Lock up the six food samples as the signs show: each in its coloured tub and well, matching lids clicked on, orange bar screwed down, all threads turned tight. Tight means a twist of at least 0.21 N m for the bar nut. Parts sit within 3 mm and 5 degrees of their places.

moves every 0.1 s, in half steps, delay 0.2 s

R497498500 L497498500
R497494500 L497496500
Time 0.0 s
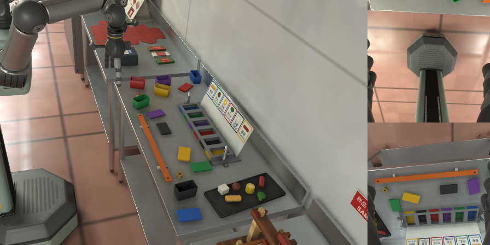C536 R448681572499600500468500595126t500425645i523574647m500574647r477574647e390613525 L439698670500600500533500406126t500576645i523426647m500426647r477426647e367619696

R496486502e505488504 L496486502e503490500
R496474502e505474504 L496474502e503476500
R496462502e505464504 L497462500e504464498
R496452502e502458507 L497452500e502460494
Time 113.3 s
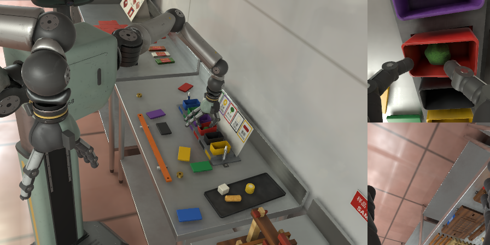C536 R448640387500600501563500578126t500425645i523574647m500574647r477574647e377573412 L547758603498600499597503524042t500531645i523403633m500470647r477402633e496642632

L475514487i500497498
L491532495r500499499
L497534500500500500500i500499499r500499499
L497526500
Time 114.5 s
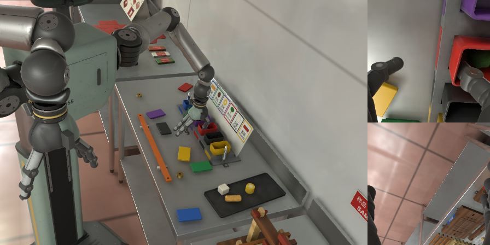C536 R448640387500600501563500578126t500425645i523574647m500574647r477574647e377573412 L541765599500600500593500536060t500540645i523402633m500462647r477398629e497643631

L502500504i500494495
L500498503
L500496500i500497497
L498490499i500498498
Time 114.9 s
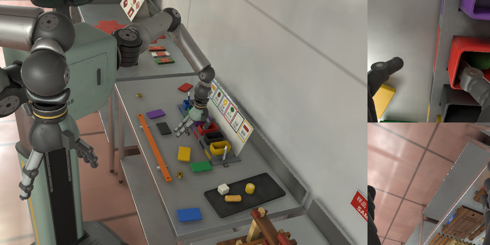C536 R448640387500600501563500578126t500425645i523574647m500574647r477574647e377573412 L541766600500600500593501536060t500540645i523401632m500462647r477398629e497643631

L497480500
L497462500e478498510
L497450500i500499499e473498511
L497464500
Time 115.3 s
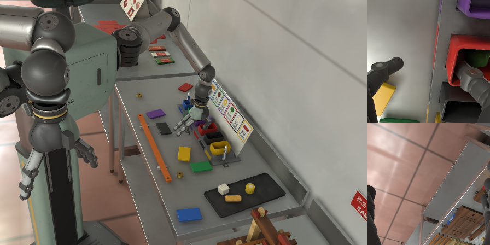C536 R448640387500600501563500578126t500425645i523574647m500574647r477574647e377573412 L542763600500600500593500536060t500540645i523398630m500462647r477398629e495642632

hold
L498496499
hold
L496500502
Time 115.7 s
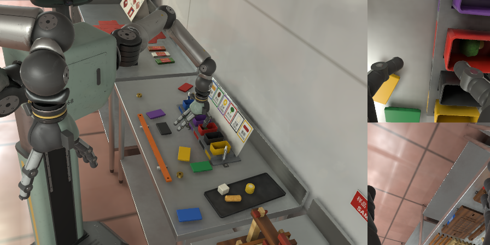C536 R448640387500600501563500578126t500425645i523574647m500574647r477574647e377573412 L541757600500600500593500535060t500540645i523398629m500462647r477398629e492642633

L486500517501500498500
L480502530
L484514523
L492526509
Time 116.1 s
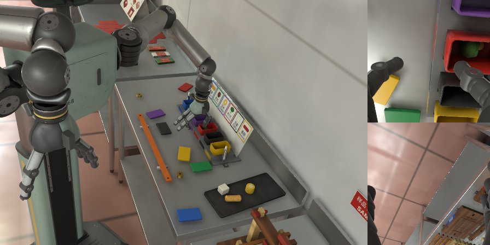C536 R448640387500600501563500578126t500425645i523574647m500574647r477574647e377573412 L540757602500600500593500536060t500540645i523398629m500462647r477398629e490641634

L500528500
L500524497
L497512500
hold
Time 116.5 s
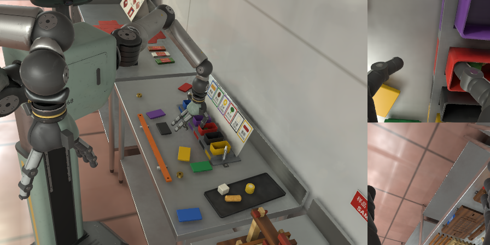C536 R448640387500600501563500578126t500425645i523574647m500574647r477574647e377573412 L539763604500600500593500536060t500540645i523398629m500462647r477398629e493642633

hold
hold
L498502499
L500506497
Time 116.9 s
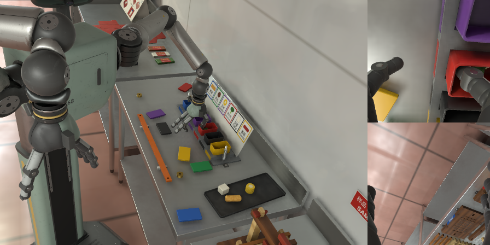C536 R448640387500600501563500578126t500425645i523574647m500574647r477574647e377573412 L539764604500600500593500536060t500540645i523398629m500462647r477398629e492642633

L501504498
L502498501
L503496503
L504498501
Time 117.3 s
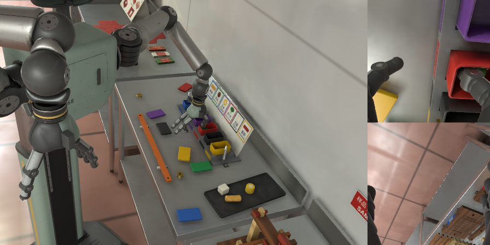C536 R448640387500600501563500578126t500425645i523574647m500574647r477574647e377573412 L540765604500600500593500535060t500540645i523398629m500462647r477398629e494642633

hold
L500496500
L497490500
L497480500e488502505
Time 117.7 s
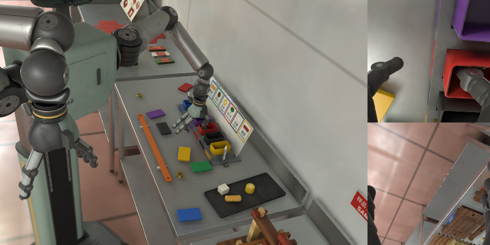C536 R448640387500600501563500578126t500425645i523574647m500574647r477574647e377573412 L540765604500600500593500536060t500540645i523398629m500462647r477398629e494642633

L497466500
L497458500
L494472500
L497488500
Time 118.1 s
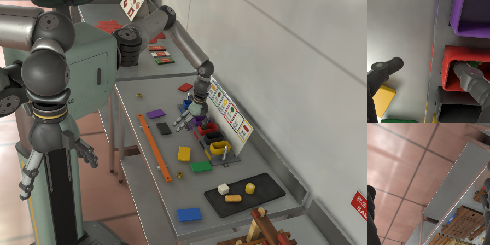C536 R448640387500600501563500578126t500425645i523574647m500574647r477574647e377573412 L540760604500600500593500536060t500540645i523398629m500462647r477398629e490641634

hold
hold
hold
hold
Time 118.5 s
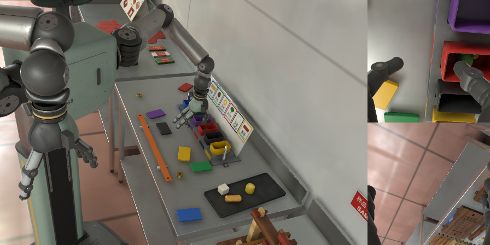C536 R448640387500600501563500578126t500425645i523574647m500574647r477574647e377573412 L540757604500600500593500536060t500540645i523398629m500462647r477398629e490641634

L504480477498498499500
L511466452498496499500t500498500m500502500
L523472420500494500500t500495500m500505500
L529488397502494501500
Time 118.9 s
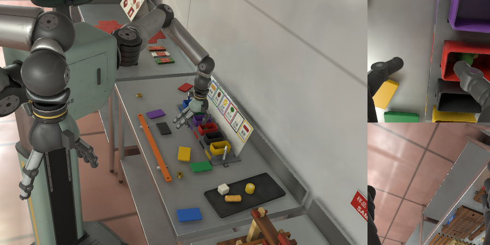C536 R448640387500600500563500578126t500425645i523574647m500574647r477574647e377573412 L542754600501600500593499537060t500540645i523398629m500462647r477398629e491641634

L535496383500492500500t500495500m500505500
L535498381500492500500t500494499i500501501m500509498r500501501
L534496382500490500500t500499500i500499500m500501500r500499500
L532496384500490500500t500499500
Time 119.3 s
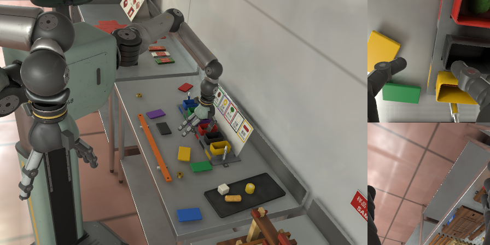C536 R448640387499600501563500578126t500425645i523574647m500574647r477574647e377573412 L549752576500600500591500542048t500534645i523398629m500468646r477398629e509644625

L531496385498490499500m500497501
L531496385498490499500
L534496382500492500500e577508408
L532496384500492500500
